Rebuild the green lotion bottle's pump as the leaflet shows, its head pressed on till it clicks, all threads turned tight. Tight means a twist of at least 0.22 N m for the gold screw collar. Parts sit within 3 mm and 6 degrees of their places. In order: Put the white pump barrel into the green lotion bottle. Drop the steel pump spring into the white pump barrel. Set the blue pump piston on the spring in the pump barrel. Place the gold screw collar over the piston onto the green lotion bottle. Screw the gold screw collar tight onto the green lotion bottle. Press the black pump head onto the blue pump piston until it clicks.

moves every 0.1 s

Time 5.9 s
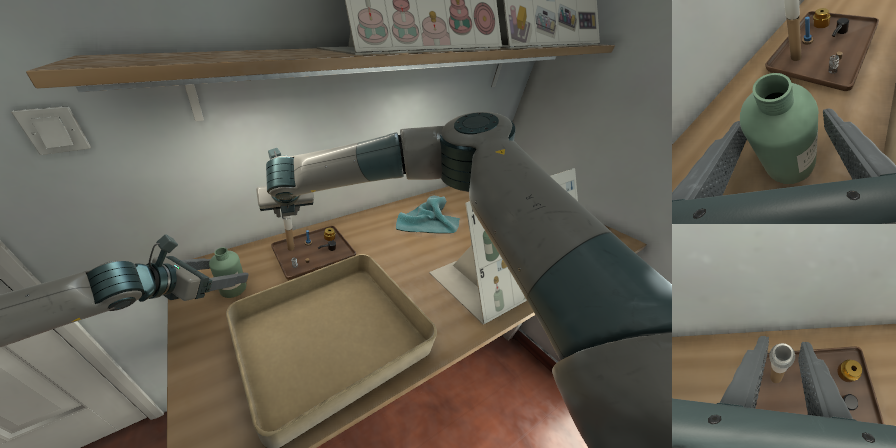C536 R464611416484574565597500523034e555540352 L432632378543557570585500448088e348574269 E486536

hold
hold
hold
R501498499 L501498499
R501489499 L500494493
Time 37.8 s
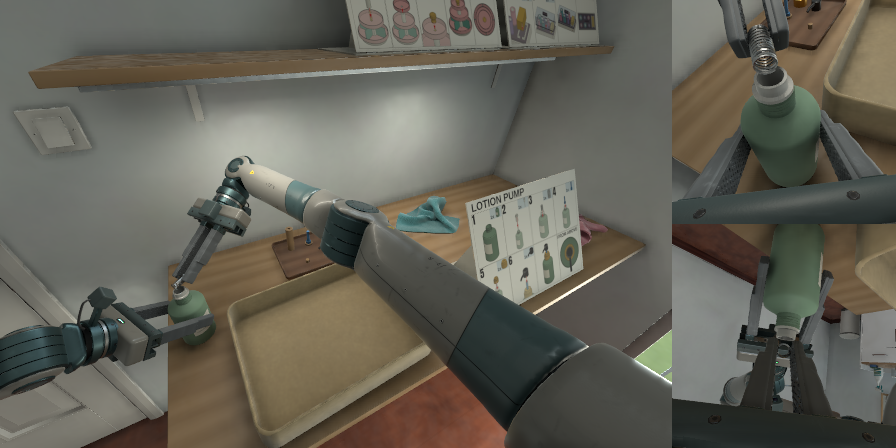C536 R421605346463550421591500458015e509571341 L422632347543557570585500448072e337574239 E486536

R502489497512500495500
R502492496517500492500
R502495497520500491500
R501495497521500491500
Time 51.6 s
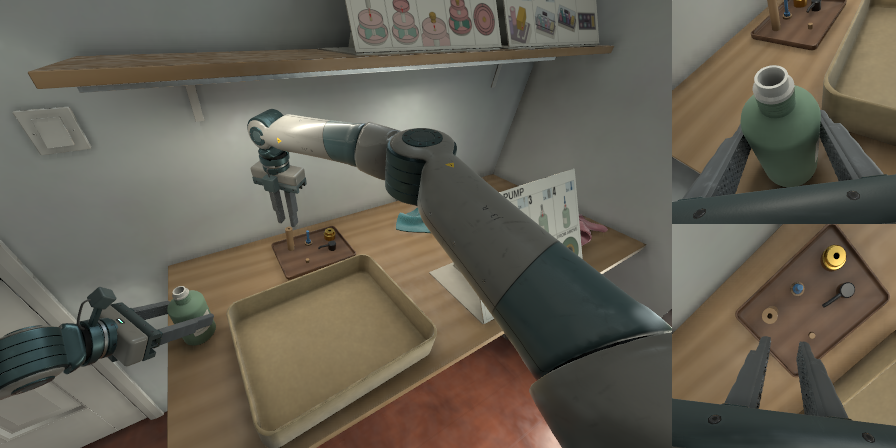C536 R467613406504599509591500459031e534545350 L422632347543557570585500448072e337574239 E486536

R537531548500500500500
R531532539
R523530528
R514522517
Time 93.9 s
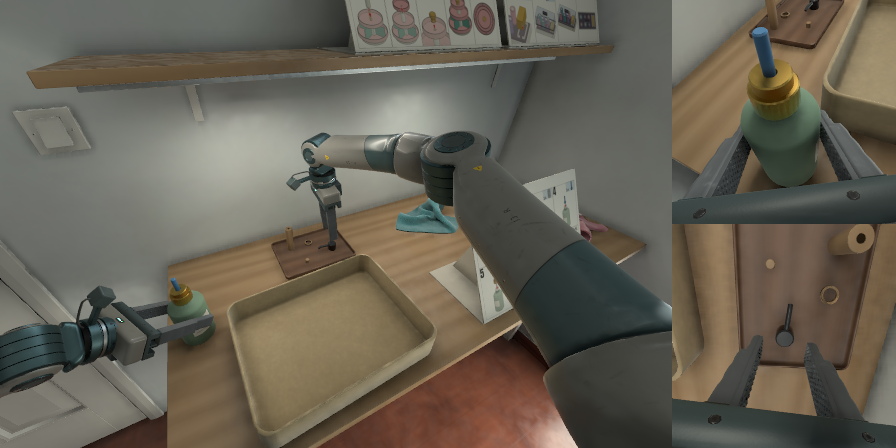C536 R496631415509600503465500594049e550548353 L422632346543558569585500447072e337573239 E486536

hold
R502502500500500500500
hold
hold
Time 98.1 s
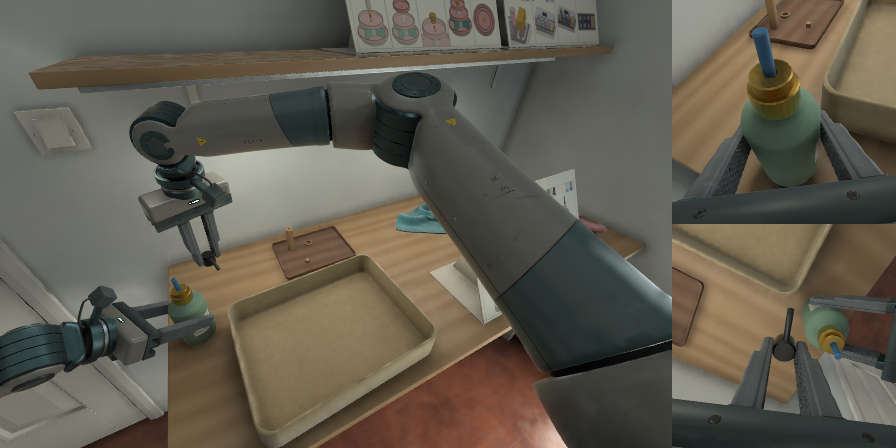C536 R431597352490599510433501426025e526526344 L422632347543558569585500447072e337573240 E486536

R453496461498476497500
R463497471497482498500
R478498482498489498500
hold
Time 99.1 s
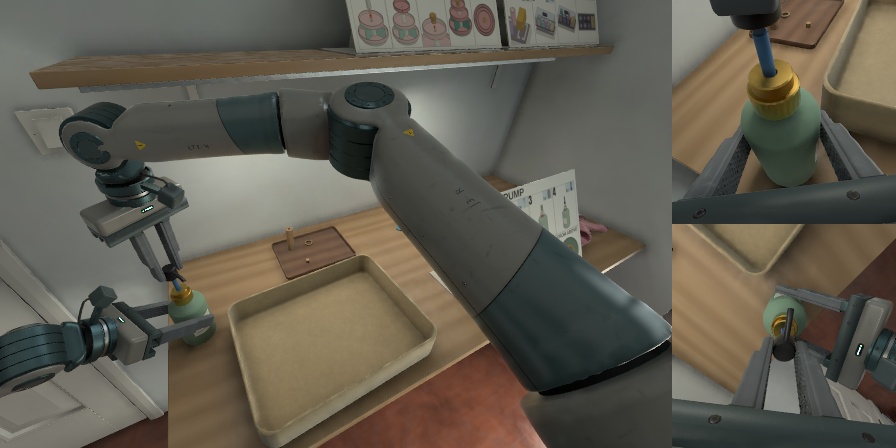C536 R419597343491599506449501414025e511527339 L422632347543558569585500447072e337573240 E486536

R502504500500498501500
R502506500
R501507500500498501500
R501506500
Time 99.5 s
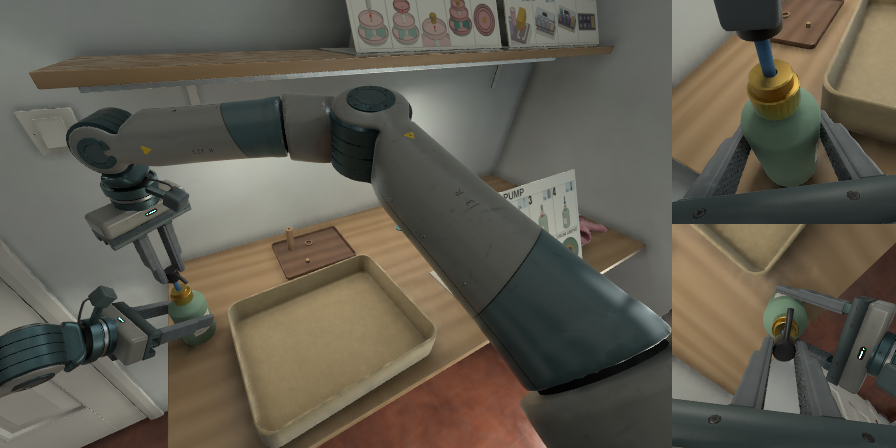C536 R419599343490599506451500413025e511529339 L422632347543558569585500447072e337573240 E486536

R501506499
R501506499
R501507499
R502508499
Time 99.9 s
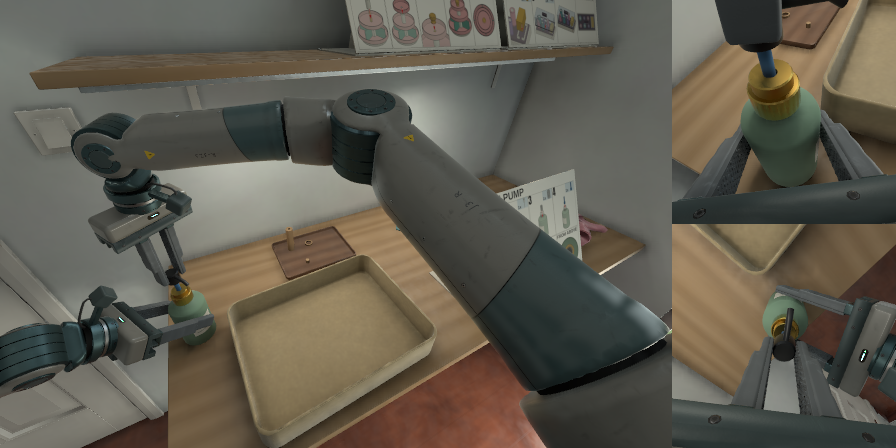C536 R419600343490599506451500413025e512530340 L422632347543558569585500447072e337573240 E486536

R502509499
R502510499
R501511499
R501511499
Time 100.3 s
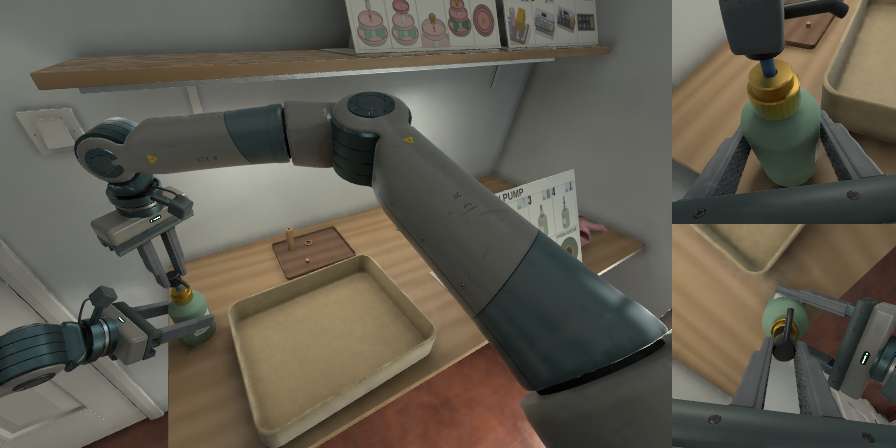C536 R418602343489599506451500413025e511530340 L422632346543558569585500447072e336573239 E486536

hold
R502504499
R502502499
R502500500
R502498500
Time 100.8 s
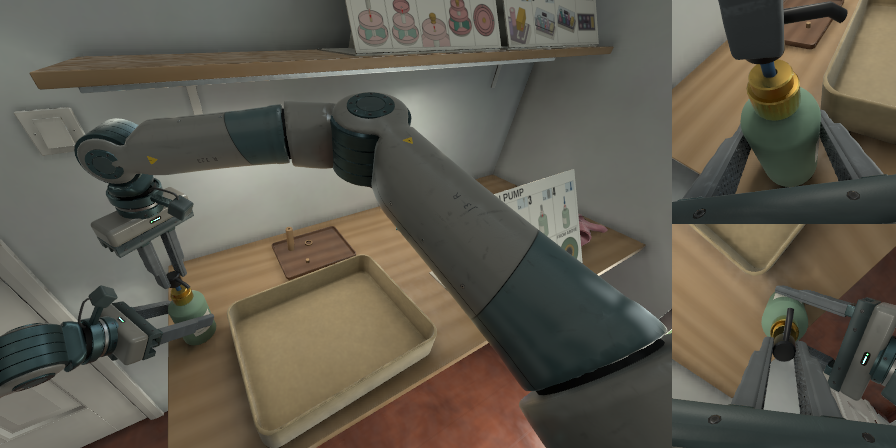C536 R419602343490599505451500413025e512531340 L422632347543558569585500447072e337573240 E486536

R502496500
R502494499
R501493499
R501492499
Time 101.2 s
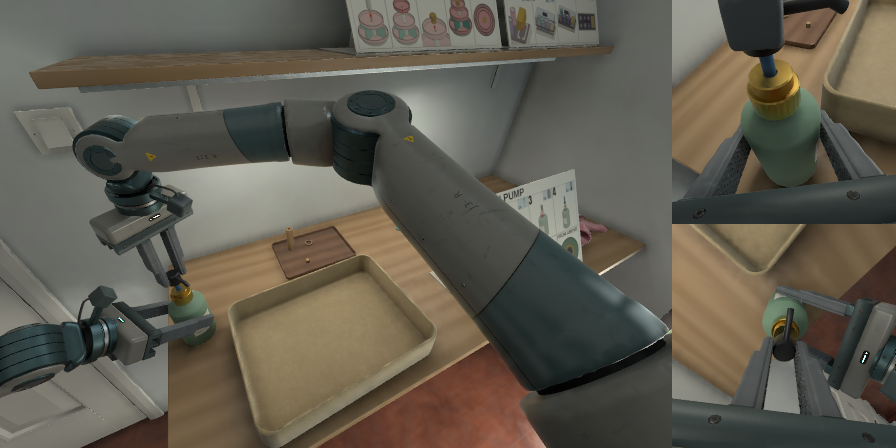C536 R419601343490599505451500413025e512530340 L422632347543558569585500447072e337573240 E486536

hold
hold
hold
R501501499
R501504499500500500514 L501499499500500500534
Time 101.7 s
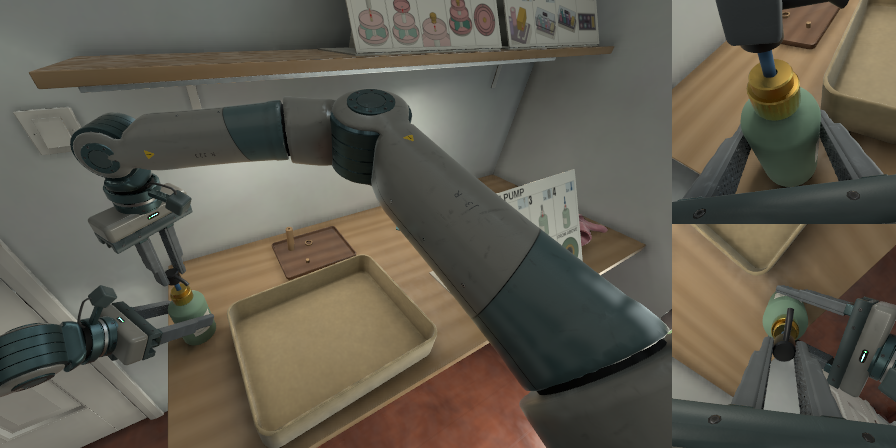C536 R419600343490599505451500413025e512530340 L422632347543558569585500447072e337573240 E486536

hold
hold
L501499500
R502498499501500501500 L501498499
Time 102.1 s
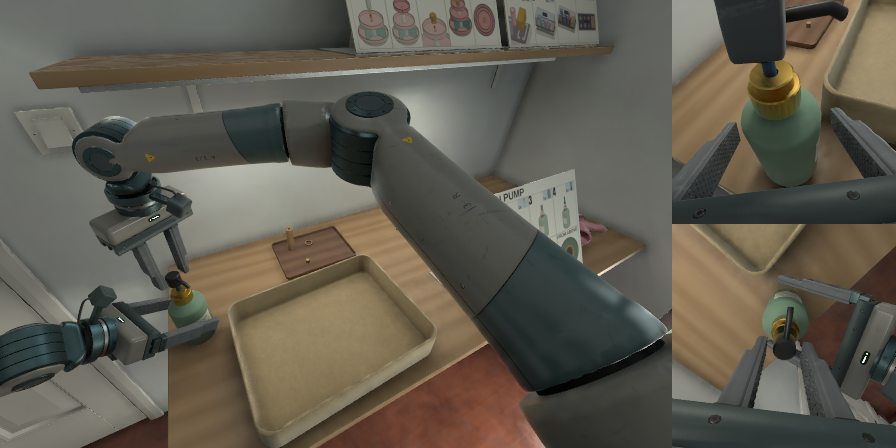C536 R419601343490599505451500413039e511530340 L422632347544558569585499447106e337573240 E486536

R502489499505500503500 L497493492
R503478498509500505514 L492486484
R509466493511500505500 L486478474
R516457485509500505524 L482472467
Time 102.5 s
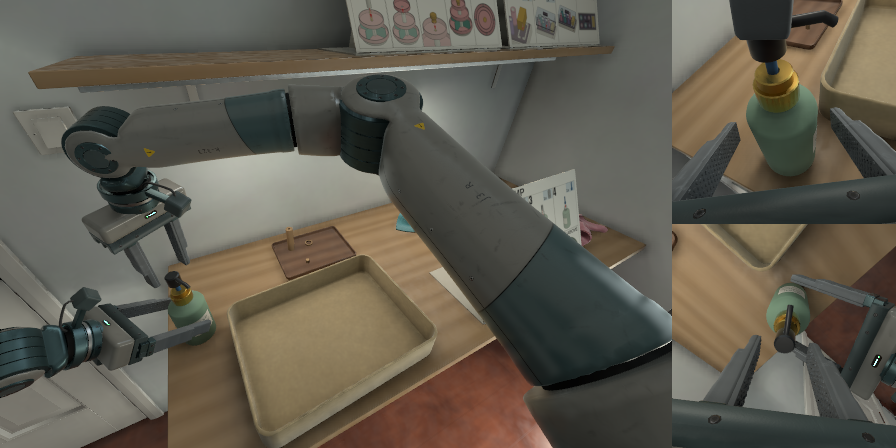C536 R420595342486598514451505413067e514526340 L419628342543558569585500447106e336570235 E486536

R525454479506500503500 L480469463
R529454476503500502509 L480469463
R528461477 L482472467
R523469481 L485477472
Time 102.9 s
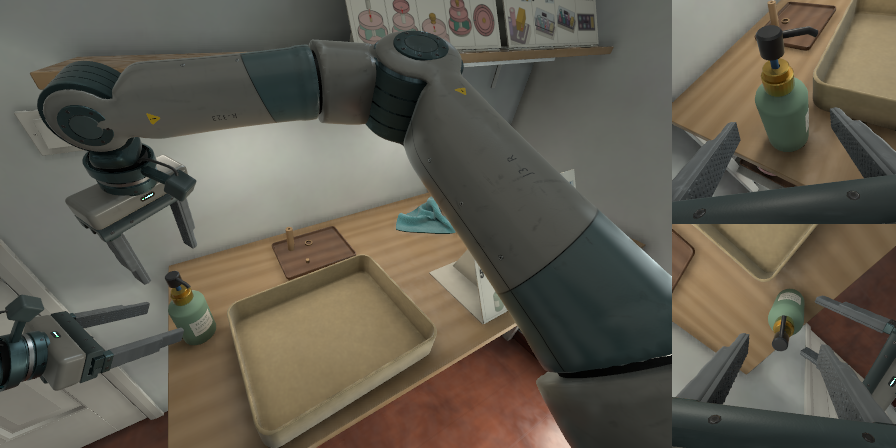C536 R428581336483597518451508413080e522515339 L413619331543558569585500447106e334563220 E486536

R515480488 L490485481
hold
hold
hold
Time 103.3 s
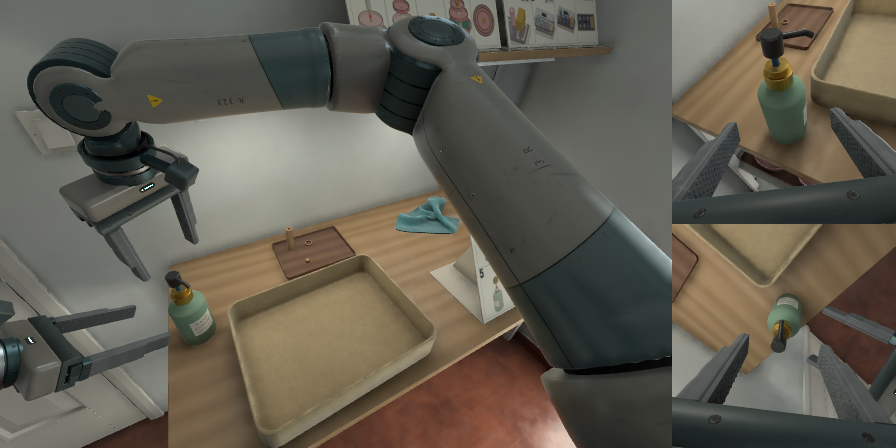C536 R431578334484597518451508413080e525512339 L410616328543558569585499447106e334561213 E486536

hold
L502498499
hold
hold
hold
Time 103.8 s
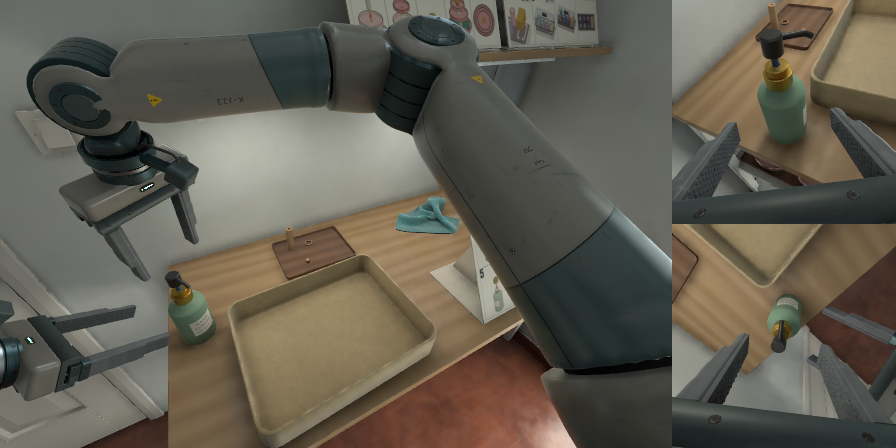C536 R431578334484597518451507413080e525512339 L411616328544558569585499447106e334561213 E486536

hold
hold
hold
hold
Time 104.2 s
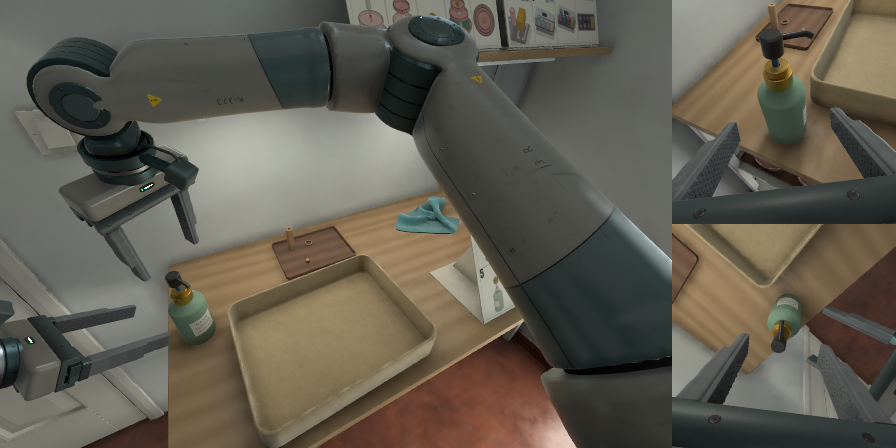C536 R431578334484597518451507413080e525512339 L411616328544558569585499447106e334561213 E486536

hold
hold
hold
hold
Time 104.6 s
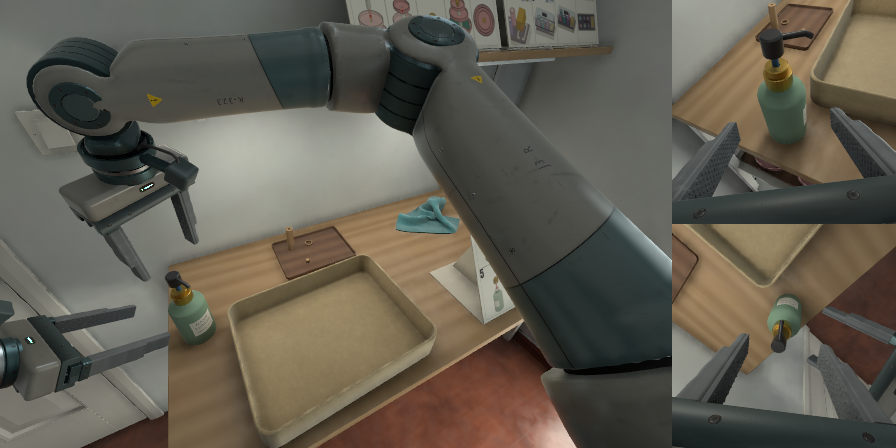C536 R431578334484597518451507413080e525512339 L411616328544558569585499447106e334561213 E486536

done
